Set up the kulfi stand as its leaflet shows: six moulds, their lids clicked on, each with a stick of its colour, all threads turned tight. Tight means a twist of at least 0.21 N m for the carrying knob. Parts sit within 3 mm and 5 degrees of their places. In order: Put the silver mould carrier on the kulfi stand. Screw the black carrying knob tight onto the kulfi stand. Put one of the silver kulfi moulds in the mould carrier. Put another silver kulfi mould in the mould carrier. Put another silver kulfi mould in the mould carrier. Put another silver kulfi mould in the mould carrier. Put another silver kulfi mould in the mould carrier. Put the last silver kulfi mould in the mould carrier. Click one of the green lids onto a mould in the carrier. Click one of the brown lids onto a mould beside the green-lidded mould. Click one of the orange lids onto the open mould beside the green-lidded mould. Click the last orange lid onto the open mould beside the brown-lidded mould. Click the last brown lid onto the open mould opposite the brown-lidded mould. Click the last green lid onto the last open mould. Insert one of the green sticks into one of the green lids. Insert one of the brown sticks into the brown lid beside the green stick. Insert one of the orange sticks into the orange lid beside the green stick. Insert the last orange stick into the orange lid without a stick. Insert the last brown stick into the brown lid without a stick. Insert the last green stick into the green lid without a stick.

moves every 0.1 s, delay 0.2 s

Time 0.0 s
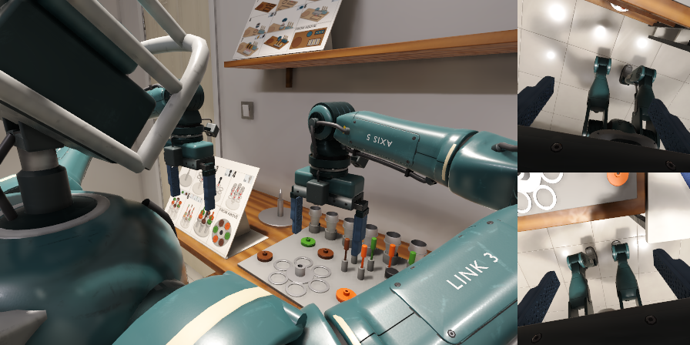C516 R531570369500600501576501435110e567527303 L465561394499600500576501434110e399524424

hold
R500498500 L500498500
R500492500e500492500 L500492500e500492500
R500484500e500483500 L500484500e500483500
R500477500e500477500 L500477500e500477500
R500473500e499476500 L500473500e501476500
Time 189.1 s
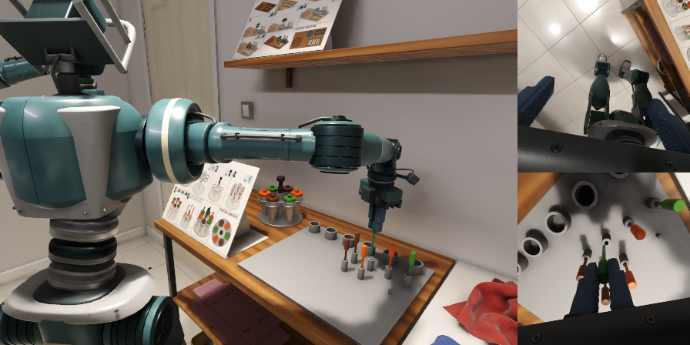C516 R580594432500600503530503405012e534527372 L368536474499600500600501492110e297499460

R492487556499502500500
R490488557
R487489555
R484490554500501500500
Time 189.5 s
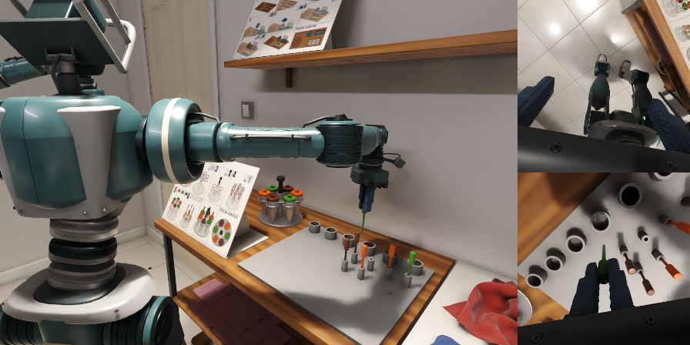C516 R578589452499600502528502404012e539528388 L368536475499600500600501492110e297499460

R481489554
R478489553500501499500e496501545
R474490551500501499500e492498544 Le499498499
R471490549500502499500e491498543
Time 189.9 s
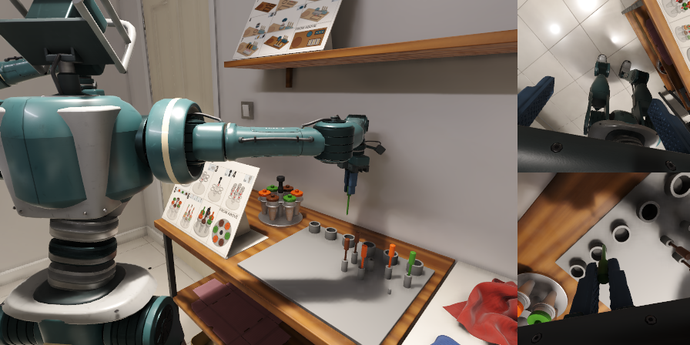C516 R573584476499600502526502404012e541531407 L368536475499600500600501492110e297499460

R468489547e488499541
R465489545500501500500e486498540
R462490542500501500500e483496539
R459490540500501500500e482494536
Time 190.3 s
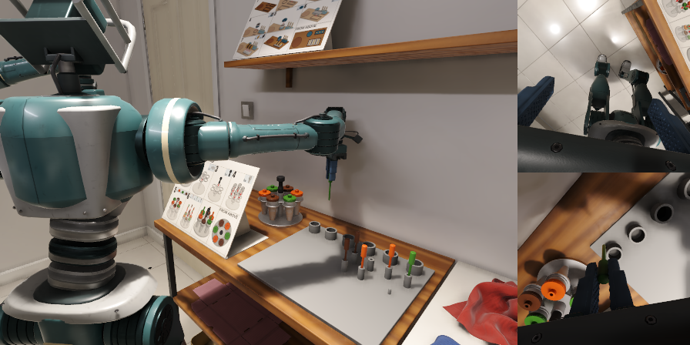C516 R561579497500600501524501403012e537530426 L368536475499600500600501492110e297499460

R457490537500501500500e481494535
R455490535500501500500e480496532
R453490532500501500500
R451491530500502500500
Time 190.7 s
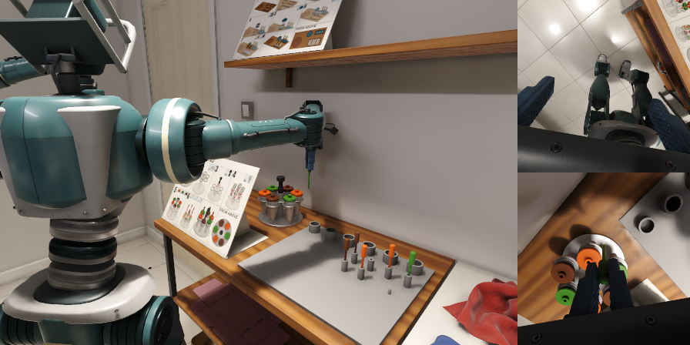C516 R545575515500600501523501403012e530528441 L368536475499600500600501492110e297499460

R451492527
R452493525500501500500
R462497518
R474500511
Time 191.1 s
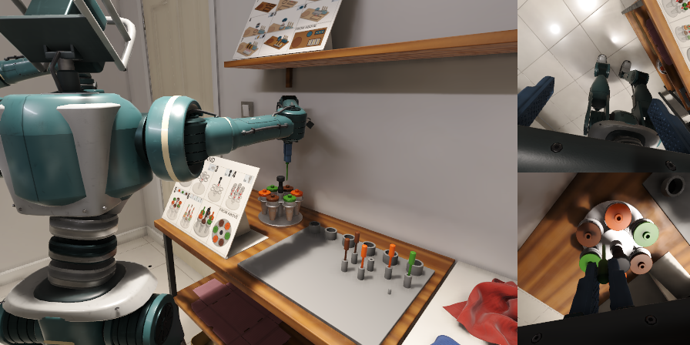C516 R525571529500600500521501402012e521526454 L368536475499600500600501492110e297498460

R487501505
hold
hold
hold
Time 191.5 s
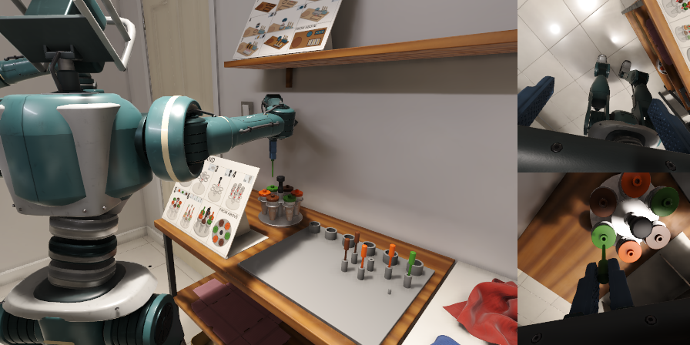C516 R513570534500600500520500402012e515526460 L368536475499600500600501492110e297498460

R500508500
R500516500
R501518500
R501514500
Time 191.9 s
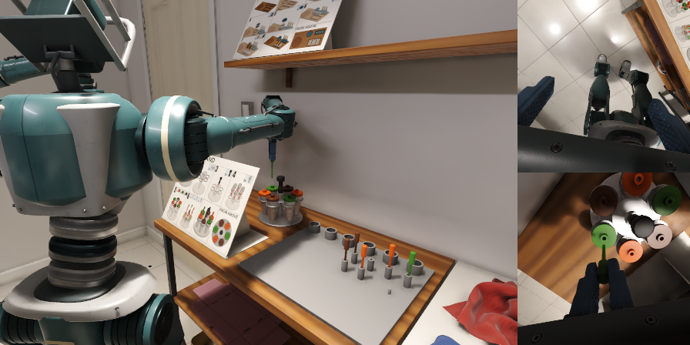C516 R513572535500600500520500402012e515526460 L368536475499600500600501492110e297498460

R500512499
R500511500
R500512500
R500514500
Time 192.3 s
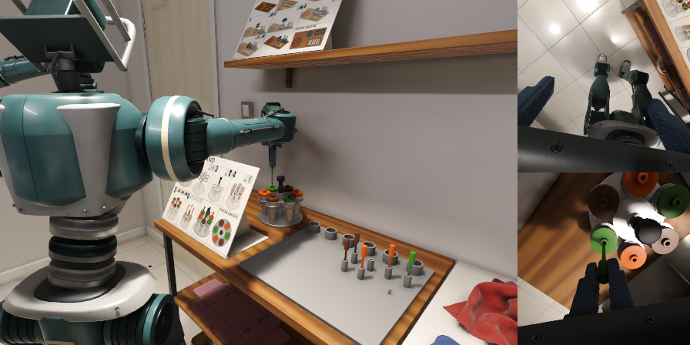C516 R513578534500600500520501402012e516529459 L368536475499600500600501492110e297498460

R500519500
R500525500
R500527500
R500525500
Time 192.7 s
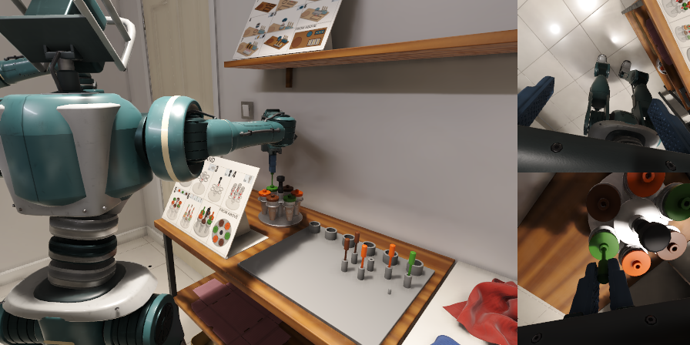C516 R513585535500600500520500402012e516532459 L368536475499600500600501492110e297498460

R500519500
R500514500
hold
R500502500
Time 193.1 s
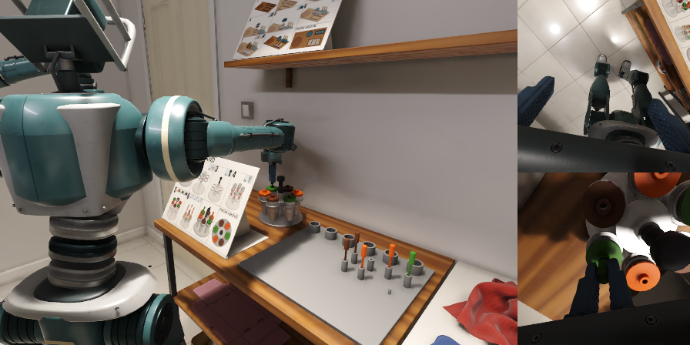C516 R513595535500600500520500402012e515536459 L368536475499600500600501492110e297498460

hold
hold
R500500500500500500515
hold
hold
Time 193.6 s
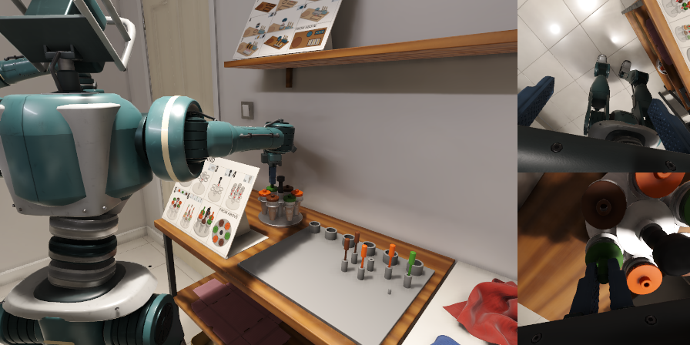C516 R513596535500600500520501402012e515537459 L368536475499600500600501492110e297498460

hold
hold
hold
R500487500
R500475500
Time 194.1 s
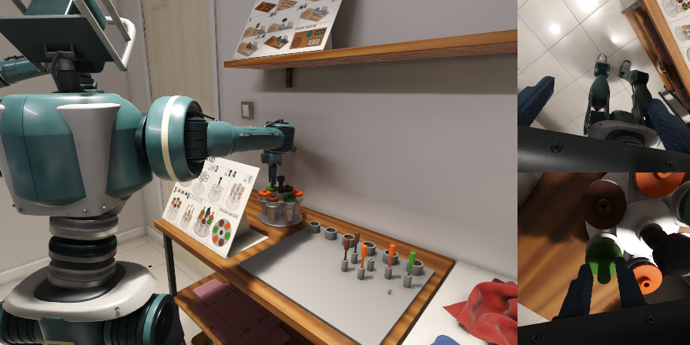C516 R513596535500600500520501402027e515537459 L368536475499600500600501492110e297498460

R500469499
R503471495
R511477484
R519485471500501500500
